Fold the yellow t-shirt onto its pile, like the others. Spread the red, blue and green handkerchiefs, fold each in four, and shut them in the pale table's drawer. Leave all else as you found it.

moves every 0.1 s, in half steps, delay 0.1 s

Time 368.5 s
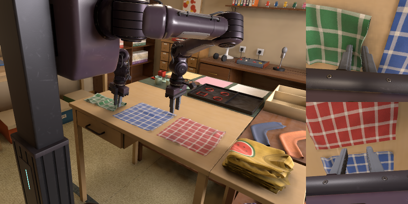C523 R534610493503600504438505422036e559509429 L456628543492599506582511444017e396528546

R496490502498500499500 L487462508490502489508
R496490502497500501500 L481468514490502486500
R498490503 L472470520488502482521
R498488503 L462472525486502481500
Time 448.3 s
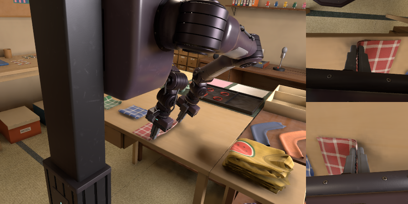C523 R542631506470593522574538444003e577524429 L509631462480597516423474558003e489520498

R491500485 L489500483
R491500485 L491500485
R491500485 L491500485
R491500485 L491500485
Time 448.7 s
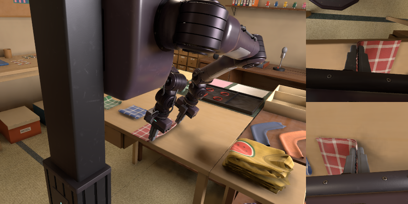C523 R540631503470593522574538444003e579524427 L507631459480597515423475558003e489521498

R491500485 L489502483
R491500485501500498500 L489502483498500499500e505496496
R489500483 L491500485e505496496
R493500486500500500517 L493498488500500500517e501502498
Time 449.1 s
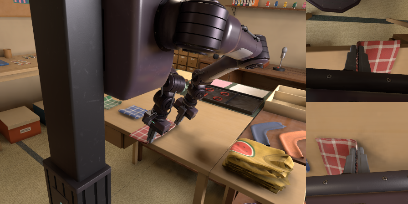C523 R539632500470593523574537444003e580524425 L506631456480597515422476558003e490521497

R498500492 L495500492
L501500496
R501498498
R503498495499500497500 L505498496499500497500
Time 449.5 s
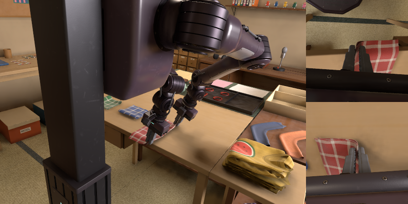C523 R538632498470593523574538444019e581524425 L506632454480597515423475558020e490522496

R508498491496500495500 L510498492496500495500
R512498489494500494500 L512498489494500491500
R513498487495500492500 L512498489494500491500
R513498487495500492500 L512498489494500491500
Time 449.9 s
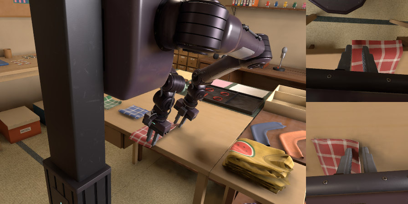C523 R541632497473594520575533443020e581522425 L508631453485598511422481559020e489522497

R513496487495500492500 L512498489494500491500
R516488487494502491500e497482508 L508490488495496490500
R521476483491506492500e502472504 L499476487500488486500
R523464479489508491500 L492466487502484482500
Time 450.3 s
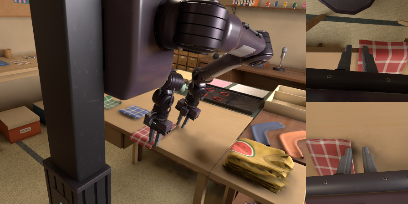C523 R545630494480597516576526441020e582518425 L510630450492599507419489558020e486521500

R522460476489508491500 L490462489502484482500
R518470483493508493500 L494470491502488487500
R508486491496504495500 L496486495502494494500
hold
